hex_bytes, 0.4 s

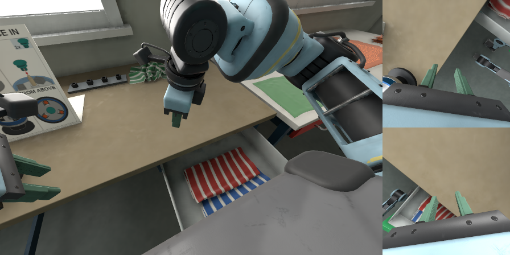R -34 242 246, -17 97 19, 17 -16 97, 43. L -268 240 74, -8 98 16, 69 17 -70, 42. Base. Head -25 50. Camera 1153, 0 77 64, 100 0 0

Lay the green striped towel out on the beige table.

8BFAAA8C57B09A5A959B68008008008008008009DB800800800800800
